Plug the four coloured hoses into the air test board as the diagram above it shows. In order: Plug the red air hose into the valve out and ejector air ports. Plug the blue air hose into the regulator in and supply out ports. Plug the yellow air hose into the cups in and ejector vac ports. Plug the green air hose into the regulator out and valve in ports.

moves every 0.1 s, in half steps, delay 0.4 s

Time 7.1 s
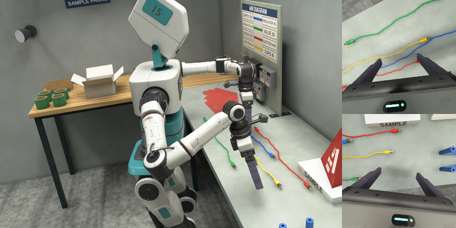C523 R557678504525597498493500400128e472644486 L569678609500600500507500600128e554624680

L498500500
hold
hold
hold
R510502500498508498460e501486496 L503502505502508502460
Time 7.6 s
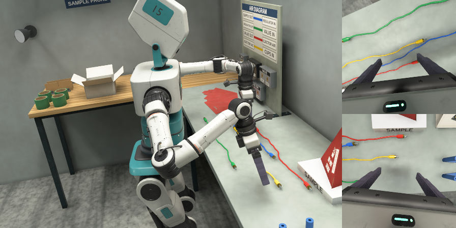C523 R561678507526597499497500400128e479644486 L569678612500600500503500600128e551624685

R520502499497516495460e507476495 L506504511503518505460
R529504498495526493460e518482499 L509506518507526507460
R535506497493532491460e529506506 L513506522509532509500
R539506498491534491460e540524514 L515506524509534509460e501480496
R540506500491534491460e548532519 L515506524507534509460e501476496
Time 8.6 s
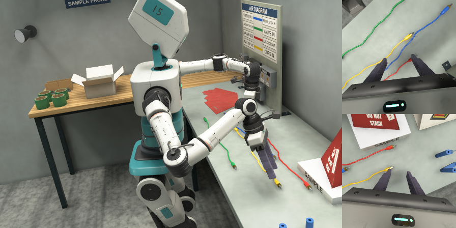C523 R572680507531593481463494407045e488645489 L573680620492599509538494592088e551621683

R536504503493534491500e547492521 L513506518509534509500e497490479
R536506503491534491500e549488522 L514506516509536507500e497482479
R536504503491534491500e551486524 L514504514509536507466e497488477
R536502505491534491500e550484528 L516502515509536509500e497496477
R538504506492534489500e550482530 L516504513509536509500e498498475
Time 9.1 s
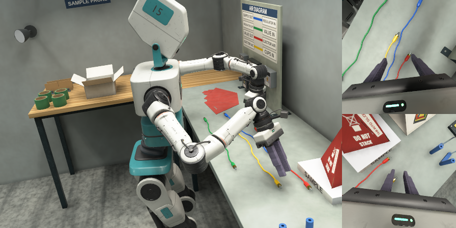C523 R583681507530588464433492426032e501647494 L577682625488597521568492573077e551618679

R537504508494534489500e551480534 L515506510509534509500e494490475
R535504507493534491500e553478538 L515504508509534509500e494490475
R533502507491534491500e552476542 L515502508509536507500e495496479
R533504507491532491500e548476544 L515504510507534507500e496498485
R527514506495526491500e537482536 L513508510507530507500
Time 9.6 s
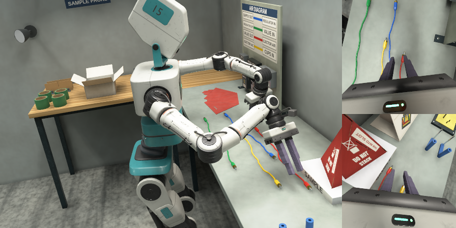C523 R593682508522582448412494453032e516643501 L581684629489594533589494545032e551615673

R520522503497518493500e524488526 L511512508505524507500
R513524496498510498500e510494514 L504518503
R506520489e500494500 L500522502
R501512490e495494493 L500518502
R501504494e495494493 L500510500
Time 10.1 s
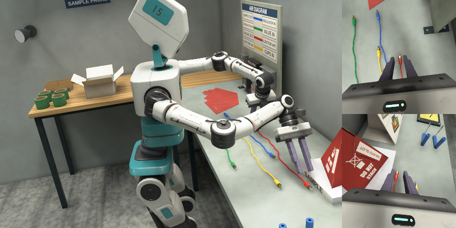C523 R602685510511577437402499481032e529637513 L585685632494590543599499516032e550614667

Re498498498
hold
hold
hold
R502516502500500498500e502496500 L500514500502502500500
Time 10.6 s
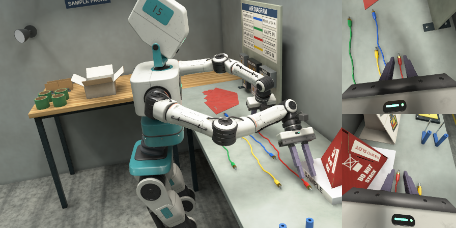C523 R603688508510577437401500484032e530635514 L585689632494590543599500513032e550616666

R502530502498502498500e504492503 L500526498
R500534500 L498532498
R500538500 L500532500500500498500
R500550500 L504532499
R500558498 L507528497
R500560498 L505518497
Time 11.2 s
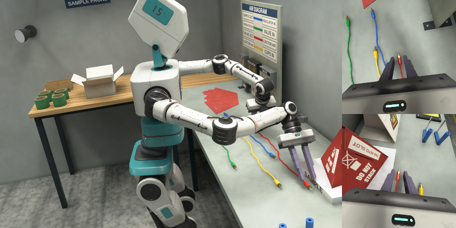C523 R603691508511576436401501485031e531634514 L585692632494590544599500512032e550618665

hold
hold
L509504495
R500560498508498513500
R500556498 L507504495
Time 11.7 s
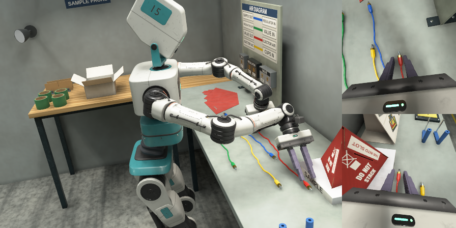C523 R603691508514574434401505485031e531635514 L584698632496590544599499512032e550622665

R500540498 L507502495
R500522498 L507500495
R502508498
R500496500
R500492500 L502498500
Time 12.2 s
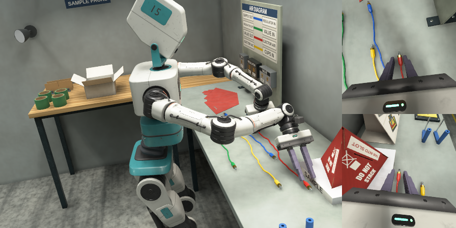C523 R603691508514574434401506486031e531635514 L584698632496590544599499512032e550622665

R496490499
R496494499
hold
hold
R500500500
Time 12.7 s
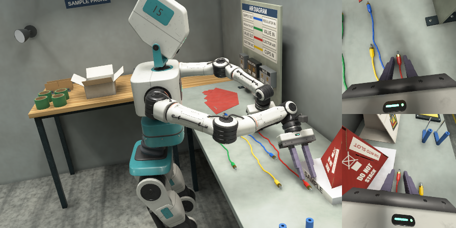C523 R603690508510576436401501485032e531634514 L585698632495590544599499512032e550622665

R500500500500500500493
R498506502
R495512503
R496518501
R500520500
R502520500 L500502500
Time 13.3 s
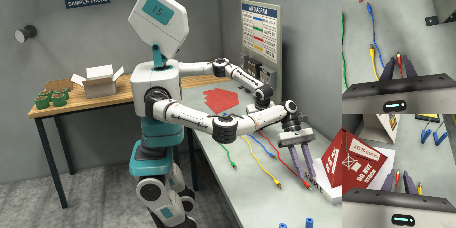C523 R603689508510577436401500485032e531633514 L585698632495590544599499512032e550622665

R502518500
R502518500 L500504500
R502518500
R500518500
R500514500 L500502498
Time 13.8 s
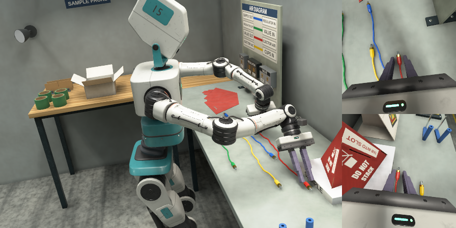C523 R602694508510577436401500485025e531635514 L585698632495590544599499512032e550622665

R502508500
hold
L500504500
hold
R502504500500500500475 L500502500500498500468
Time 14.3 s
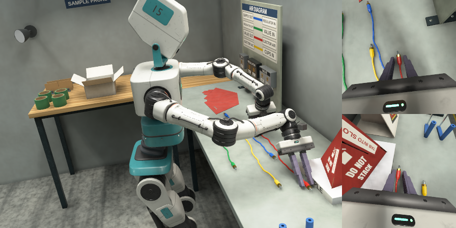C523 R602698508510576436401500485025e531637515 L585699632495590544599499512032e550622665

R502502500
L500500498
R502500500
hold
hold
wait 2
